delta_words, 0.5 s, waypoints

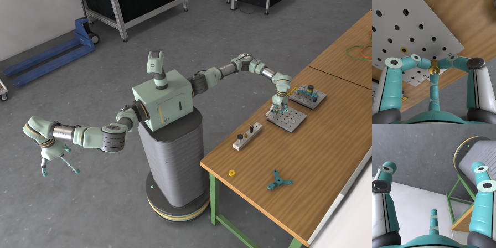R -620 913 677, 0 100 0, 84 0 54, 142, tips 0 -82 147, 71 41 147, -71 41 147. L 485 1213 1231, 0 100 0, -89 0 -46, 15, tips 0 16 131, 13 -7 132, -13 -7 132. Base. Camera 1264, -6 72 69, 100 8 0

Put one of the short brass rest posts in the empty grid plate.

R right 0 L left 1 down 9 away 1 tipaway 1 tipright 1 close 15t500494495i489505492m511506492 B500500500
